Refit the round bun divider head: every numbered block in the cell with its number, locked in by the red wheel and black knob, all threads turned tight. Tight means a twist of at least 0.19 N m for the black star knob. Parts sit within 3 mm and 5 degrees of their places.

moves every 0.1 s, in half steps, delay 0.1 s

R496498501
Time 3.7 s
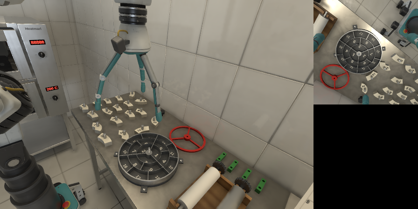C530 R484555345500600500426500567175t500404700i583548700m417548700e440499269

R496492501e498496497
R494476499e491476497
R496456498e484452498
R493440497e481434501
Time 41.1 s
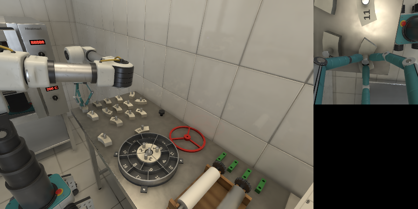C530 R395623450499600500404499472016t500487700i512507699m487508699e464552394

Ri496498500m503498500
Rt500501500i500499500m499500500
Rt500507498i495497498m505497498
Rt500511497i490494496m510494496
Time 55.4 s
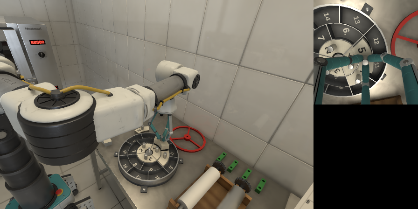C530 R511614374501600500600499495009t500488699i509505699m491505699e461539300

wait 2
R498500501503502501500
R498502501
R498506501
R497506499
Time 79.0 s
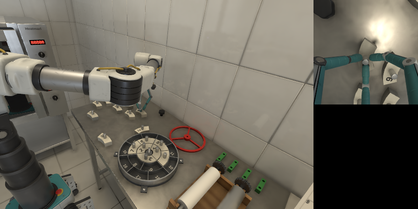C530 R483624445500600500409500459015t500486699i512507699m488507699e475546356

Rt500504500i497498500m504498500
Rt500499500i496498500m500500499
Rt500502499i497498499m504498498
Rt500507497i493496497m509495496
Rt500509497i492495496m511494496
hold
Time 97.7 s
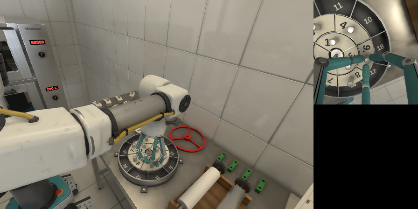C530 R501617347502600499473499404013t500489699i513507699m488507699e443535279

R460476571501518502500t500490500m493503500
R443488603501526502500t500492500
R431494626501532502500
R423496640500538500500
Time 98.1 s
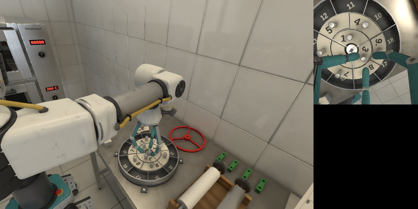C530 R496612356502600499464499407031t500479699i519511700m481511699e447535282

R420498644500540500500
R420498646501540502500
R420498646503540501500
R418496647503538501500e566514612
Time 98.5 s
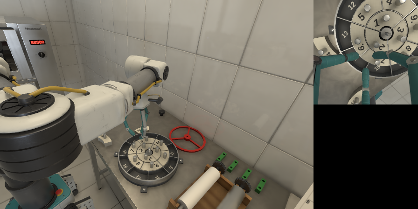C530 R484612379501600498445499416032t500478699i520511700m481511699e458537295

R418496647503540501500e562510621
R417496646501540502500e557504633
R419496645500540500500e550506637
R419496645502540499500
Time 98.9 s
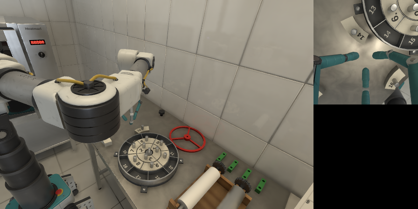C530 R471612403500600499428500430032t500478699i520511700m481511699e469540315

R419496645502538499500
R419498645503540501500
R420498644503538501500
R424504635503536501500
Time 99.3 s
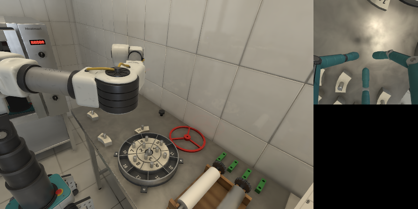C530 R459612427500600499415500447032t500478699i520511700m481511699e475541341

R431510622502532499500
R445518593502526499500
R461522566502518499500
R478518535
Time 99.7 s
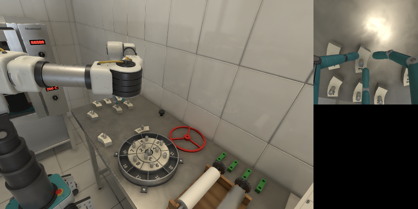C530 R448613448500600499407500464032t500478699i519511700m481511699e474543364

hold
R495502503503502501500
hold
hold
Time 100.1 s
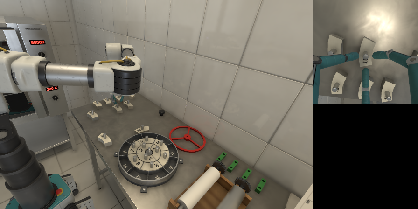C530 R445616452500600500405500468032t500478699i520511700m481511699e473544368

hold
R496508500t500504500i496498500m504498500e501496497
R496520500e499504498
R496534500t500504500i496498500m504498500e499510498
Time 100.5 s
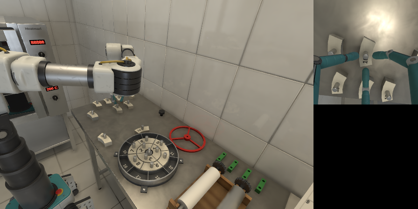C530 R445616452500600501405500469030t500479699i519511699m482511699e474544368

R497540499t500504500i496498500m504498500
R497536499t500504500i496498500m504498500
R497526499t500504500i496498500m504498500
Rt500504500i496497500m504497500
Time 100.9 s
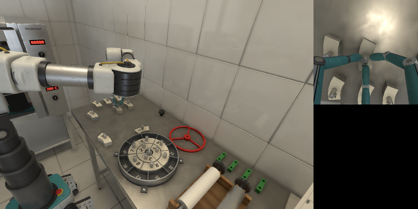C530 R445622452500600501405500469017t500485699i513508699m487508699e473546368

Rt500504500i496497500m504497500
Rt500499500i496497500m500499500
Rt500503499i496498498m504498498
Rt500507497i491495496m510495496
Rt500508497
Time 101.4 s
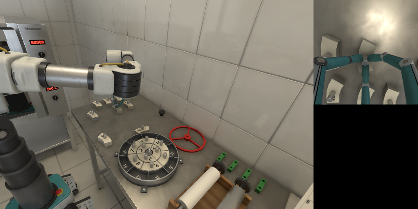C530 R445624452500600501405500469011t500487699i509505700m490506700e473547368

hold
Ri491495496m509494496
Rt500507498
Ri490494496m510493496
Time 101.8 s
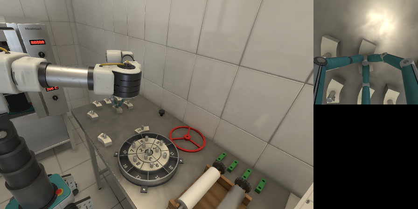C530 R445624452500600501405500469009t500488699i509505699m491506699e473547368

R497488499t500508498
R497474499
R499444498m511493496
R501412493499502498500i489494496
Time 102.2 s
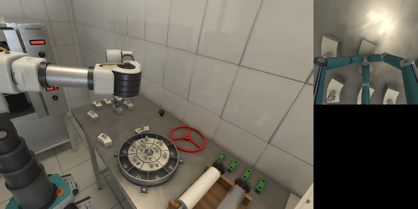C530 R445623452500600501405500469009t500488699i509505699m491505699e473546368

R513398479500508500500t500509497i489493495m512493495
R530402455500516500500t500510497i487492495m513492495
R552428425498526501500
R571458398498534501500
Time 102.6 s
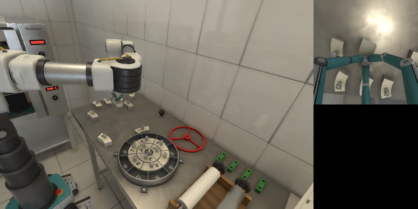C530 R447609449500600501404500472009t500488699i509505699m491505699e474541364

R586480380500542500500
R594492369500546500500
R595496364500548500500
R595496364500548500500
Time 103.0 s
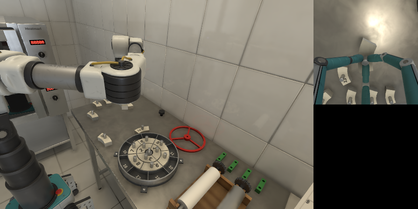C530 R460604432500600501400500493009t500488699i509505699m491505699e475539344

R595496364497548499500
R596496365497546499500
R596496365499546498500
R596498365499548498500
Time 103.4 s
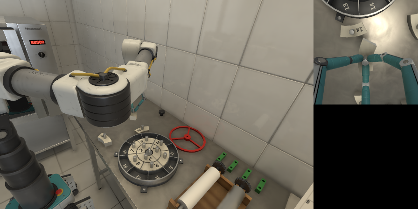C530 R477604409500600501402500520009t500488699i509505699m491505699e471539321

R595498364500548500500
R596498365500548500500
R596496365500548500500
R596496365499548498500
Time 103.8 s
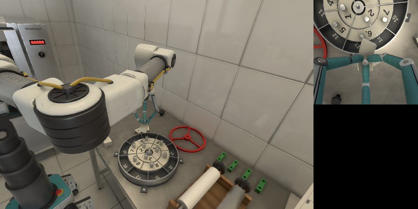C530 R493604387500600501411499545009t500488699i509505699m491505699e463538303

R596496365499548498500t500510496m512491494
R596496365499546498500
R588498375499542498500e475500464
R573502394499536498500e484502475
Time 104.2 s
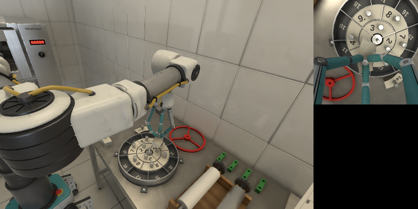C530 R509604366500600501426499568009t500488699i509505699m491505699e456536293

R554514421499528498500e491504484
R532534452499518498500e494502494
R516546475e499502498
R503546489499504498500e502504499
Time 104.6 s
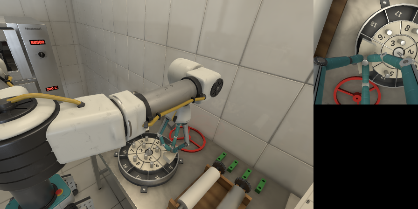C530 R520607351500600501439499579009t500488699i509505699m491505699e453537290

R500534496
hold
hold
hold
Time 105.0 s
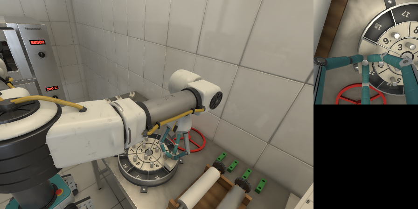C530 R521613349501600501441500580009t500488699i509505699m491505699e453537289

hold
R496498500
R497500502498498501500
R498504504499498503500
R498506504499498503500
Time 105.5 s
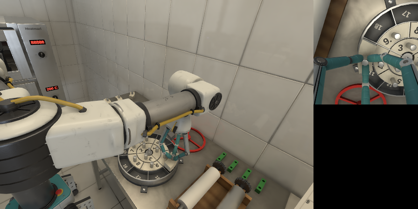C530 R521614349501600500440500580009t500488699i509505699m491505699e453537289

R497508502t500510497i488491495
R496506500
R496504500
R497504502
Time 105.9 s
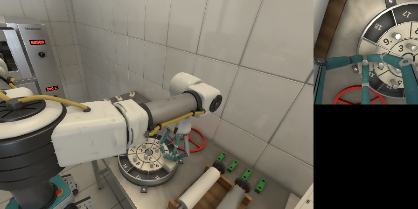C530 R521616350499600500440500580009t500488699i509504699m491505699e454537290

R497504502
R498506501
R497508499
R497510499
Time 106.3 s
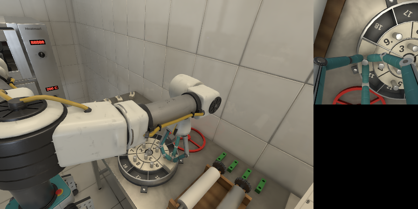C530 R521617350499600500440500580009t500488699i509504699m491505699e454537290

R496512500
R496512500
R496512500
R496510500
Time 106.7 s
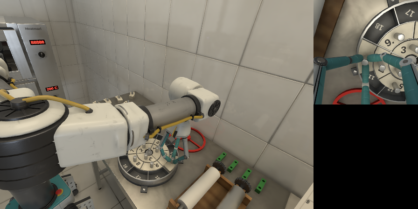C530 R521619350499600500440500580009t500488699i509504699m491505699e454537291

R497508499
R497502499
hold
hold
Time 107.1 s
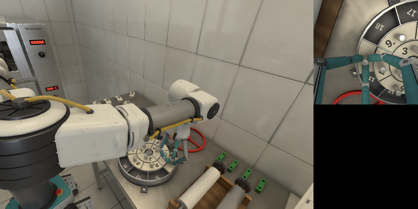C530 R521621350499600500440499580009t500488699i509504699m491505699e454538291

Rt500506498i492495497m507495497
R497494499t500501500i499499500m501499500
R497482499t500499500i501500500m499500500
R497466502t500499500i501501500m499501500
R490450506500498500500t500498500i502501500m499501500
R478442515500494500500t500498500m498501500
